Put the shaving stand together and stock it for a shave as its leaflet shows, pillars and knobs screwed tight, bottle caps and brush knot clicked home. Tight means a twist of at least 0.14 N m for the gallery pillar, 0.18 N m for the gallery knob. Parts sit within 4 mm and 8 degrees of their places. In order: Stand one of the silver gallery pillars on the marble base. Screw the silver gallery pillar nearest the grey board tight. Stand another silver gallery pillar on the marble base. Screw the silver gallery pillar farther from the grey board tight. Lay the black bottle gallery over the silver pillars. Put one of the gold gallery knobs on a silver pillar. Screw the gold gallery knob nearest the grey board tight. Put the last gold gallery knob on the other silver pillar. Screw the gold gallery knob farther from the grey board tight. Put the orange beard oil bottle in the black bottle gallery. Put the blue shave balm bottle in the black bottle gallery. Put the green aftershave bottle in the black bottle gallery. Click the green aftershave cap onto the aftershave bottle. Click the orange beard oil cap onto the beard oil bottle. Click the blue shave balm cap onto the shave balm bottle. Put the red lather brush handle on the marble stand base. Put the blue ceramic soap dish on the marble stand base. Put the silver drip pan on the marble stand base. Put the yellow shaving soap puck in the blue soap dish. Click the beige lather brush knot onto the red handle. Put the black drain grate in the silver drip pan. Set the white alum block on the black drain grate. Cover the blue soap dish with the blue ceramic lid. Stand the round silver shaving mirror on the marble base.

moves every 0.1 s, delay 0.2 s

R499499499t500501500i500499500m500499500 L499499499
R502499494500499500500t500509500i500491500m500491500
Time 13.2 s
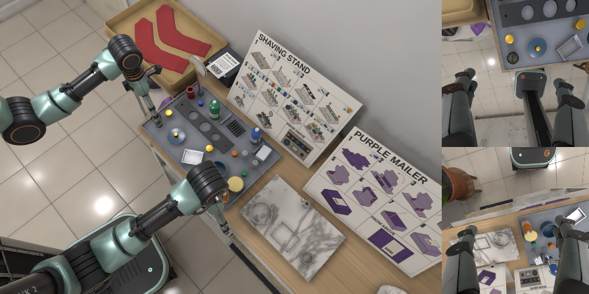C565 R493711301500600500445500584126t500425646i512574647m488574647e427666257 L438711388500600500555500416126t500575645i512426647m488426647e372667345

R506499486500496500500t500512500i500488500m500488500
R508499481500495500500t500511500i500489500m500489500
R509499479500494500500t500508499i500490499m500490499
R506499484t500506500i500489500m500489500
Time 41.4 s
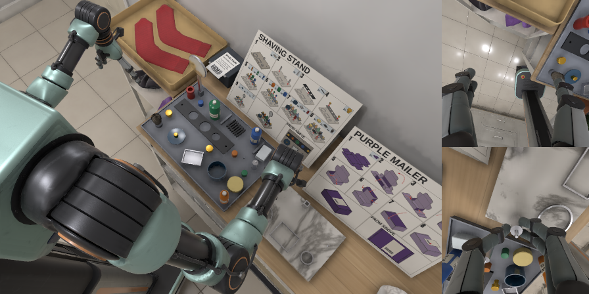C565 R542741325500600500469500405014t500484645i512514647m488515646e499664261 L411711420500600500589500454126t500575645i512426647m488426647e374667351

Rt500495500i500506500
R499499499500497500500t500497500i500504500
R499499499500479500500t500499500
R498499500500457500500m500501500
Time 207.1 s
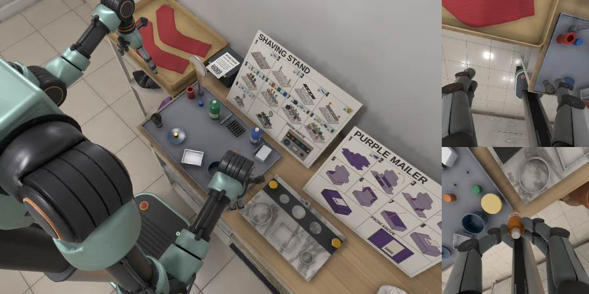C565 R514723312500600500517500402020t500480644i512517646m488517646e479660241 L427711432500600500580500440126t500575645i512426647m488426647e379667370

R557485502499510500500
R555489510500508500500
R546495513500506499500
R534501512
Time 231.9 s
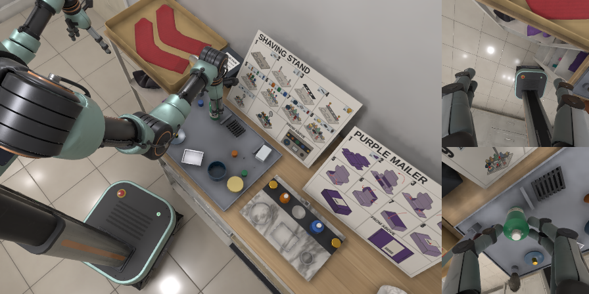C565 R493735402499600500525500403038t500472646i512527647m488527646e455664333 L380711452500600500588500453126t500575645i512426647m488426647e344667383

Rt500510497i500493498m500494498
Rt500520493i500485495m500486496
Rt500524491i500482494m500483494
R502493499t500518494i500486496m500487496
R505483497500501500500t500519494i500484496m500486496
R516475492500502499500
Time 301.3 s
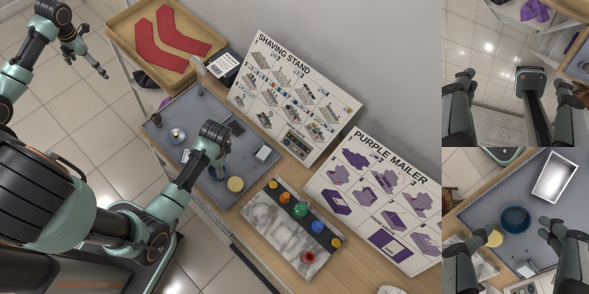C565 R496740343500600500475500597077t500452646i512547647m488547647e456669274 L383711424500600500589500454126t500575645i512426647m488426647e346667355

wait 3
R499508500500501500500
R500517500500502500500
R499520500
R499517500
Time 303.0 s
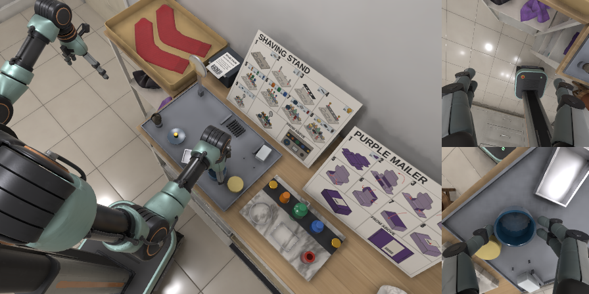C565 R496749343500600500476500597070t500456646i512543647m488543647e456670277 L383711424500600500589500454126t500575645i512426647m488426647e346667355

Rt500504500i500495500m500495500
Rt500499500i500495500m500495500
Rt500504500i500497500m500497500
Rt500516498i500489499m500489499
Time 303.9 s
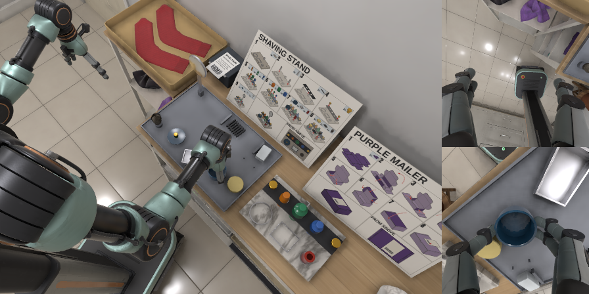C565 R496746343500600500476500597059t500461645i512538647m488537647e456669276 L383711424500600500589500454126t500575645i512426647m488426647e346667355

R529479468500494500500
R537482460500492500500
R541487457500491500500
R541490456500490500500
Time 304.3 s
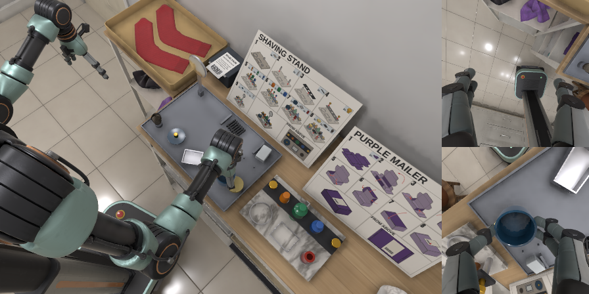C565 R507738331500600500468500595059t500461645i512538647m488537647e467665263 L383711424500600500589500454126t500575645i512426647m488426647e346667355

R540494457500491500500
R539497459500492500500
R533501465500493500500
R524506473
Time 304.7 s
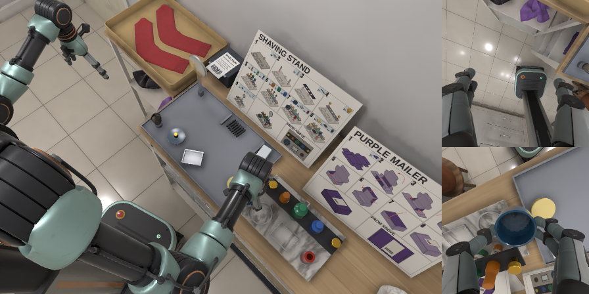C565 R525736313500600500456500590059t500461645i512538647m488537647e481653250 L383711424500600500589500454126t500575645i512426647m488426647e346667355

R512506485500498500500
R504502494
hold
hold
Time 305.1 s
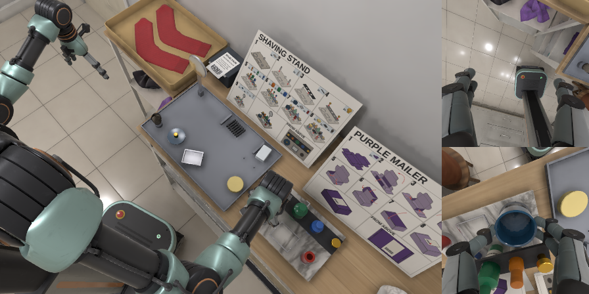C565 R532738305499600500452500588059t500461645i512538647m488537647e485650248 L383711424500600500589500454126t500575645i512426647m488426647e346667355

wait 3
R498499500
hold
hold
R499498500
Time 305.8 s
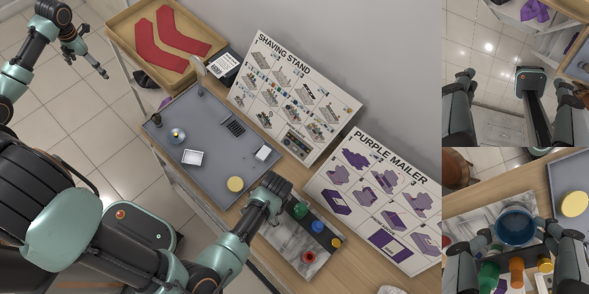C565 R532738306500600500452500588059t500461645i512538647m488537647e484650249 L383711424500600500589500454126t500575645i512426647m488426647e346667355

hold
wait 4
R499508500501500499500
R500516500
R500516499
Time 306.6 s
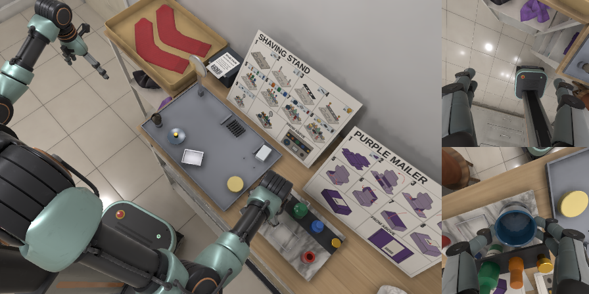C565 R532738306500600500452500588059t500461645i512538647m488537647e484651249 L383711424500600500589500454126t500575645i512426647m488426647e346667355

R500509499
R499505500
R498504499
R498504499
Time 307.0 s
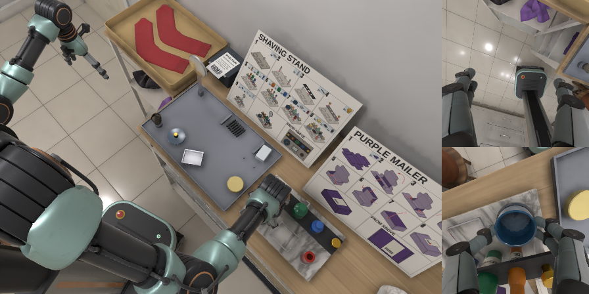C565 R533744306500600501452499588059t500461645i512538647m488537647e482653252 L383711424500600500589500454126t500575645i512426647m488426647e346667355

R499504499
R499502500
hold
hold
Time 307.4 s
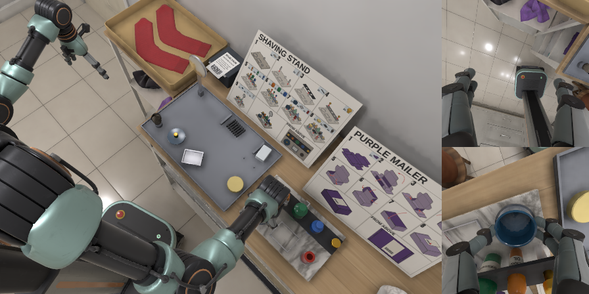C565 R533747306500600501452499588059t500461645i512538647m488537647e482654253 L383711424500600500589500454126t500575645i512426647m488426647e346667355

Rt500515497i500488498m500488498
Rt500501500i500500501m500500501
Rt500499500i500501500m500501500
Rt500498500i500503500m500503500
Rt500497500i500503500m500504500
Rt500496500i500505500m500505500
Rt500496500i500503500
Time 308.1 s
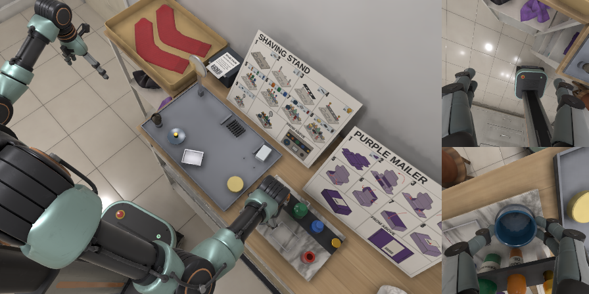C565 R532747306500600501452499588064t500459645i512540647m488540647e482654253 L383711424500600500589500454126t500575645i512426647m488426647e346667355

Rt500498500
R498491500500499500500t500495500i500505500m500505500
R496477502500498500500
R491467507500495500500
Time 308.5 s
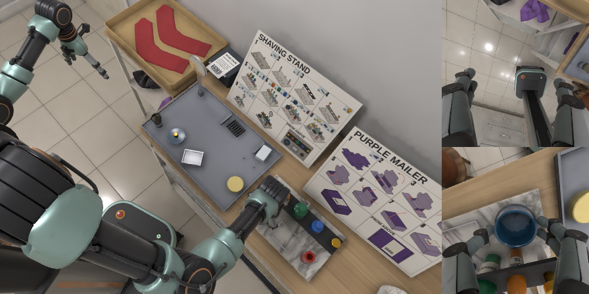C565 R532747306500600501452499588072t500455645i512544647m488544647e482654253 L383711424500600500589500454126t500575645i512426647m488426647e346667355

R481464514500491500500
R470468524500487500500
R460476533500484500500
R455486538500481500500
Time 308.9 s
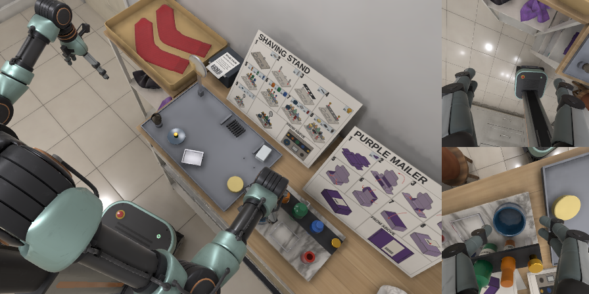C565 R527734310501600501443500582080t500451645i512548647m488548647e483651247 L383711424500600500589500454126t500575645i512426647m488426647e346667355

R452493541499479500500
R452500540499479500500
R454504539500479500500
R454508539500479500500
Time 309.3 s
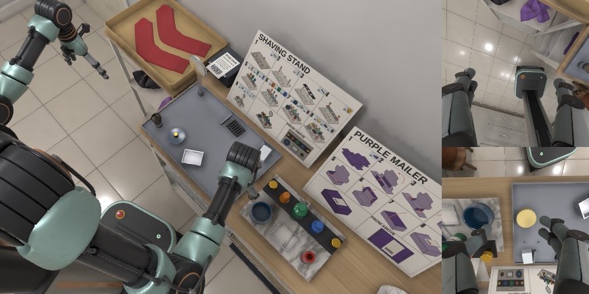C565 R509729326501600501423500563080t500451645i512548647m488548647e470662258 L383711424500600500589500454126t500575645i512426647m488426647e346667355

R453512539500479500500
R454515538499481500500
R455518538500483500500
R460519534500487500500
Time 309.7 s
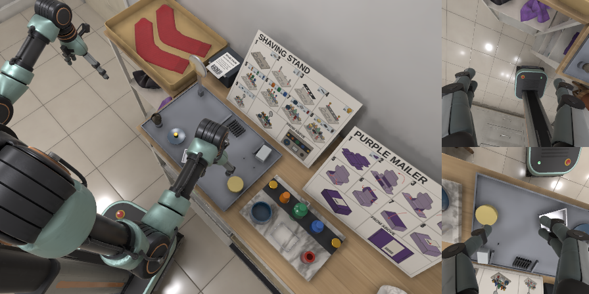C565 R489733343500600500407500537080t500451645i512548647m488548647e449671275 L383711424500600500589500454126t500575645i512426647m488426647e346667355

R469519525500491500500
R482514514500495499500
R493507505
R499501500
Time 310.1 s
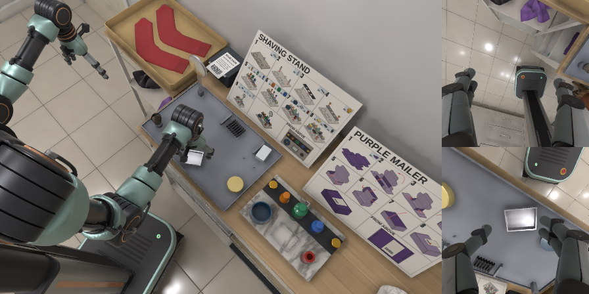C565 R474741356500600500402500520080t500451645i512548647m488548647e437671286 L382711424500600500589500454126t500575645i512426647m488426647e346667355

hold
hold
hold
hold
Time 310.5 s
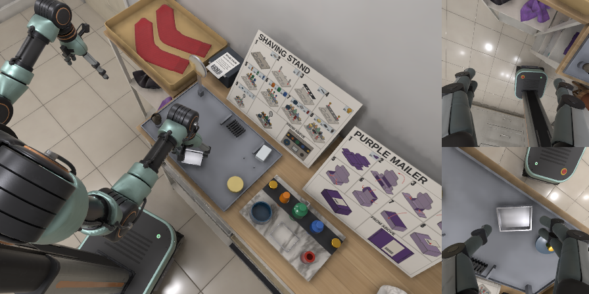C565 R474743357501600500402501520080t500451645i512548647m488548647e437671287 L383711424500600500589500454126t500575645i512426647m488426647e346667355

R501499499
hold
hold
hold
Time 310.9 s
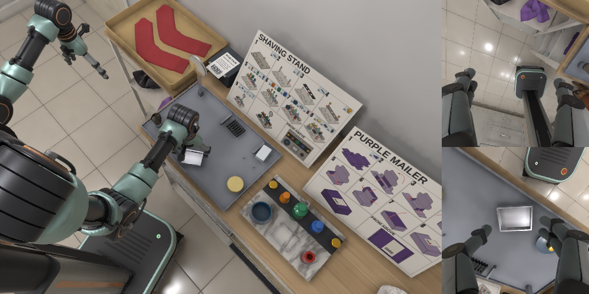C565 R474742357501600500402501520080t500451645i512548647m488548647e437671287 L383711424500600500589500454126t500575645i512426647m488426647e346667355

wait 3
R499507498501500501500
R498515497
R498518497
R499517499
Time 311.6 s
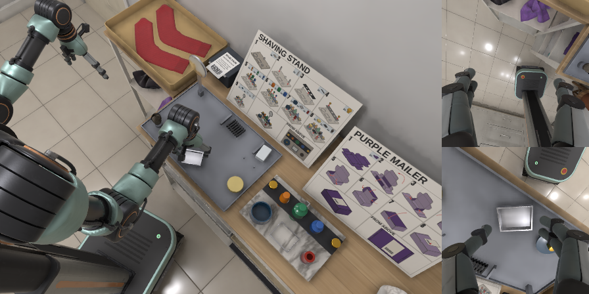C565 R474745356500600500402500520080t500451645i512548647m488548647e438671286 L383711424500600500589500454126t500575645i512426647m488426647e346667355

R500511499
R500505499
hold
hold
